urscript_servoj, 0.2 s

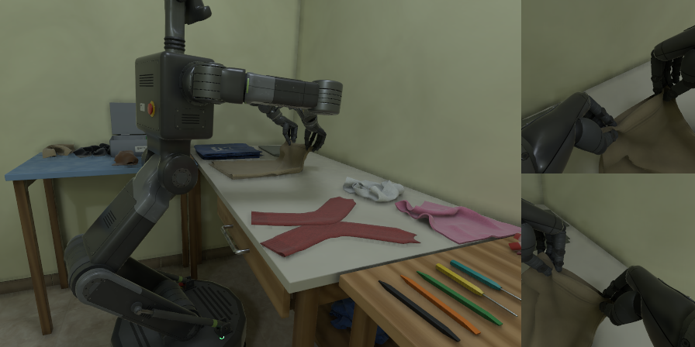R joints 88 32 -95 89 -126 51 -106, 601 -63 912, 4 28 -96, 100 4 5, 0, tips 17 38 123, 22 50 126, 2 47 126, -12 46 121, -28 49 109. L joints 101 29 -115 82 76 -31 58, 614 66 912, -2 -27 -96, -97 23 -5, 0, tips 17 -34 123, 22 -51 126, 2 -46 125, -13 -48 121, -28 -49 109. Torso joints 281. Base. Camera -373 -980 1139, 59 77 -26, 80 -60 4
servoj([1.5333, 0.5557, -1.6588, 1.5603, -2.2006, 0.8818, -1.8459]) # right
rq_move(255) # right
set_thumb([0.017, 0.038, 0.123]) # right
set_index([0.022, 0.050, 0.126]) # right
set_middle([0.002, 0.047, 0.126]) # right
set_ring([-0.012, 0.046, 0.121]) # right
set_little([-0.028, 0.049, 0.109]) # right
servoj([1.7581, 0.4986, -2.0111, 1.4332, 1.3339, -0.5463, 1.0134]) # left
rq_move(255) # left
set_thumb([0.017, -0.034, 0.123]) # left
set_index([0.022, -0.051, 0.126]) # left
set_middle([0.002, -0.046, 0.125]) # left
set_ring([-0.013, -0.048, 0.121]) # left
set_little([-0.028, -0.049, 0.109]) # left
set_torso([0.281])
set_base([0.000, 0.000, 0.0000])

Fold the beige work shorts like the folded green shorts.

servoj([1.5347, 0.5573, -1.6585, 1.5605, -2.1972, 0.8824, -1.8492]) # right
set_thumb([0.019, 0.067, 0.110]) # right
set_index([0.019, 0.032, 0.117]) # right
set_middle([0.005, 0.038, 0.120]) # right
set_ring([-0.012, 0.047, 0.122]) # right
set_little([-0.028, 0.050, 0.109]) # right
servoj([1.7600, 0.5002, -2.0110, 1.4365, 1.3334, -0.5491, 1.0138]) # left
set_thumb([0.019, -0.063, 0.110]) # left
set_index([0.018, -0.030, 0.116]) # left
set_middle([0.005, -0.038, 0.120]) # left
set_ring([-0.013, -0.047, 0.121]) # left
set_base([0.000, 0.000, -0.0005])
